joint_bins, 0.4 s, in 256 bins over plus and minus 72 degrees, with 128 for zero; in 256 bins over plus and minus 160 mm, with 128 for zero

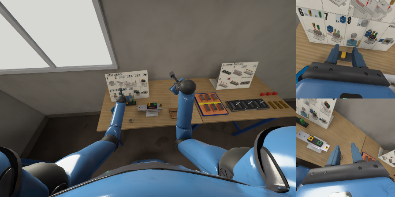R joints 0 16 131 0 -102 135, 580 -217 387, 71 -1 -71, 50 -71 50, 35. L joints -6 21 69 -9 -46 -169, 716 175 118, 70 4 -71, 4 -100 -1, 42. Torso joints 835. Base. Camera 105 -5 893, 60 -4 -80, -7 -100 0

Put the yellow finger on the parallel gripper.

128 128 128 128 128 128 95 128 129 119 127 135 130 113 128 128 128 128
